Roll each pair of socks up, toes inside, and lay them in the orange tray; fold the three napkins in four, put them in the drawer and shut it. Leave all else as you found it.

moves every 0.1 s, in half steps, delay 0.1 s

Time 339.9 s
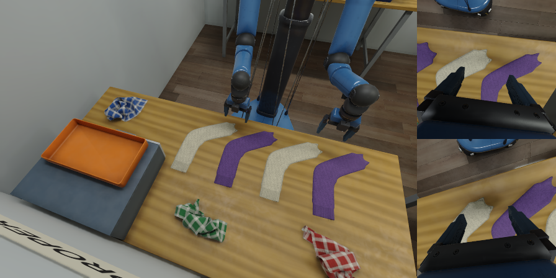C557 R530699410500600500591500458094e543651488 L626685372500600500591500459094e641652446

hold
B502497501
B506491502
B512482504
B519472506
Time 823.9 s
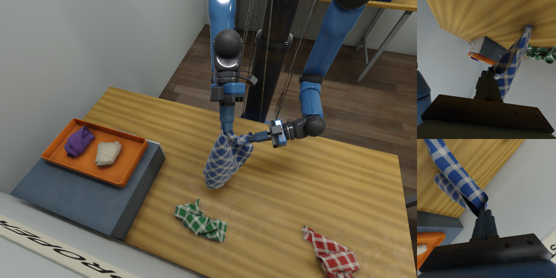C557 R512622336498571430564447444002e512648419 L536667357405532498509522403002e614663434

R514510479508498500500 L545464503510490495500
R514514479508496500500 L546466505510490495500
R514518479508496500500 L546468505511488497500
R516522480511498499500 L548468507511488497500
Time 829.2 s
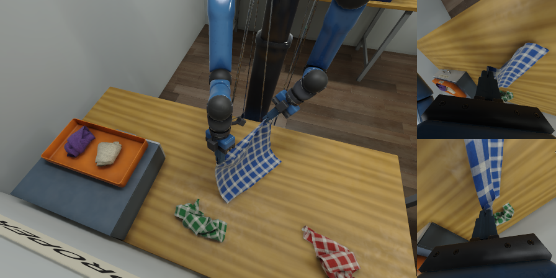C557 R506671338501597477569482429002e509650423 L554671383444583496557535426002e621661446

R476530524508500500500 L476530526505502489500
R476530524508500502500 L476528526506500487500
R478530527508500502500 L476528524504500487500
R478530525508500502500 L478528525504502487500
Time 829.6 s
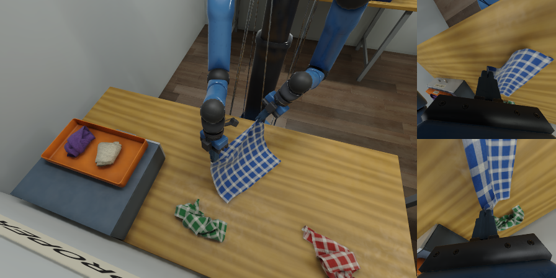C557 R501678343500598482569487429002e508652426 L549678389453588500560532427002e623662443

R477528522508500500500 L479528523505502489500
R479526521508500500500 L479526521505502489500
R482526520508500502500 L482526520506502487500
R482524520508500502500 L484524518504502487500
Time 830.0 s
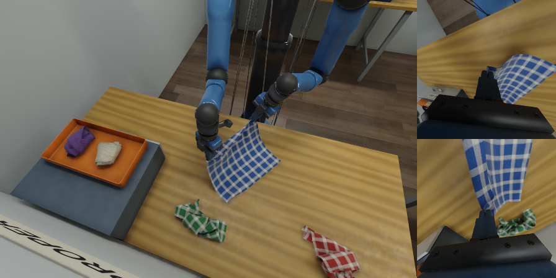C557 R496684348500599488569492428002e506654429 L544684394461592504562529427002e622662439

R485520516506500500500 L485520516503502490500
R490516514504500499500 L488516513504500493500
R493512509504500501500 L493510509504500495500
R494506505 L496506505
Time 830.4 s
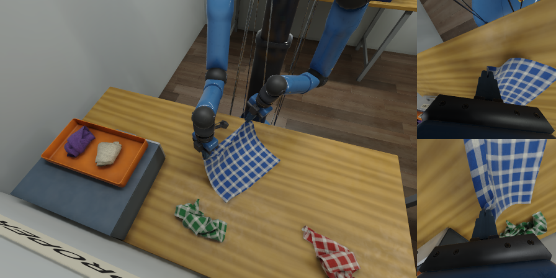C557 R493689352499600493569495428002e506654431 L541689397469595507563526427002e620663436

hold
hold
hold
hold
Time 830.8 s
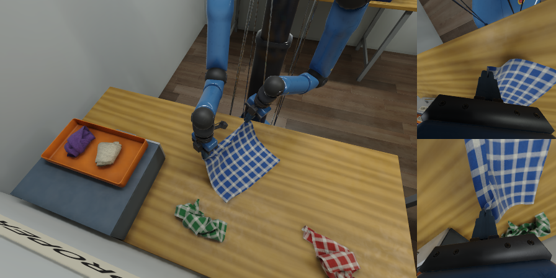C557 R492690352499600494569496428002e506654431 L540690398470595507563526427002e619663436

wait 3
R499496502 L499496502
R499492504498500499500 L498492501
R496486505494500500500 L497486503501502502500
R496480507489500501500 L494480507503502505500
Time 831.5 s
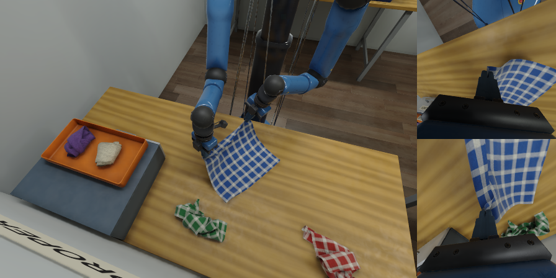C557 R492689353499600492569495428002e506655432 L540689398469595508563526427002e619663435

R494474507487502502500 L493472509503500505500
R493468509486502504500 L491466508502502507500
R491464508486500504500 L491462508504502507500
R493462509487500502500 L493460509504502507500
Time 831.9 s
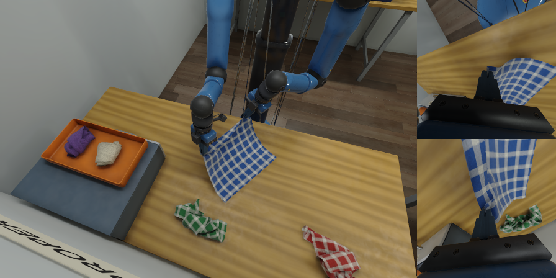C557 R491682354497598482569490428002e506656436 L538682400465593510561531427002e618663435

R494460507485500502500 L494462507504502509500
R494460505484500504500 L494462505501500513500
R497462503486500504500 L497460503501500513500
R499462504487500502500 L499460504502500513500
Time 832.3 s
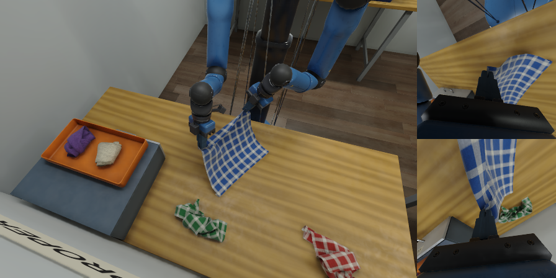C557 R489674356494596471569483430002e506658440 L537674401458590512558536427002e617663434

R499462502487500502500 L497462503502500513500
R498464501489500503500 L498464501501500513500
R498466501489500503500 L500468500501500513500
R500470500489500501500 L500470500502500513500
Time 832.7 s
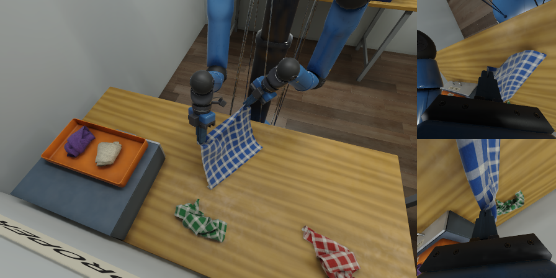C557 R489666356492592462570478432002e506658441 L537665401449585513554543427002e616663434

R502474501491500502500 L499474502505500512500
R500480500493500502500 L500478500507502510500
R500486500 L500486500506504508500
R500492500498500499500 L500492500505502506500
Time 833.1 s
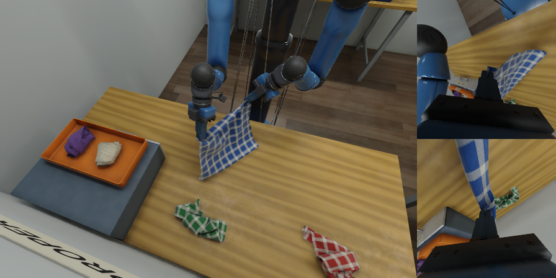C557 R489660356491590457570475433002e506659442 L537660401442580516549550429002e616663434

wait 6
L499500502
hold
R500498500
hold
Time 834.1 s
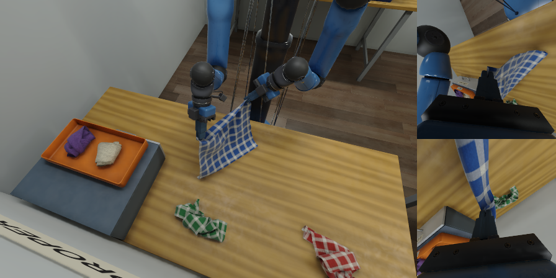C557 R489660356492590456570474433002e506659442 L537660401441579518548552429002e616663435

hold
R502498499 L502498499501502502500
R506498495498500501500 L506496495501502504500
R512496493 L510494493502504507500
R517492492 L517492490503506511500
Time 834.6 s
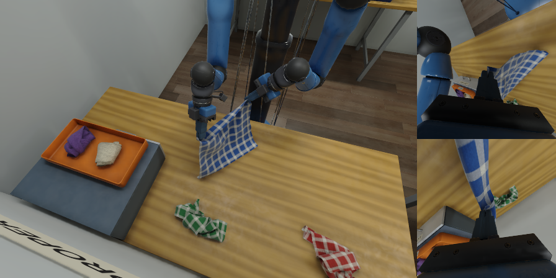C557 R489660356491589456570474434002e506658441 L537659401440578519546553429002e616663435

R522488488498500499500 L524490488502506515500
R527486485496500501500 L527488485501506517500
R530486482 L530488484501504519500
R531488480498500499500 L530490482497502518500
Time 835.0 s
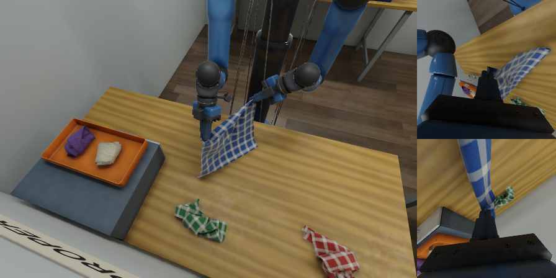C557 R494657353491588454570473434002e508658440 L542657398433571523537558428002e618663438

R531492478 L531492480496500515500
R530494475 L530494475495498511500
R531496473 L529498471493494509500
R529500471502500499500 L530500469492492506500
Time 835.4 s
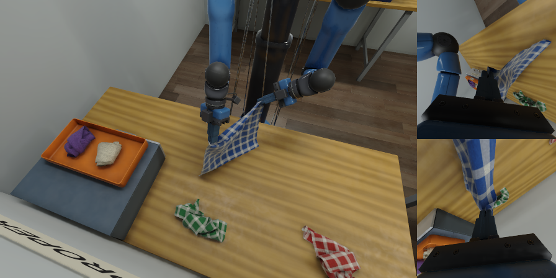C557 R501655348491588454570473434002e510656435 L549655394425563521530560426002e618662443

R530502469504500499500 L530502469491492504500
R530504467504500499500 L530504469489490501500
R530504467 L530506469490490499500
R532506470 L530506469490490499500
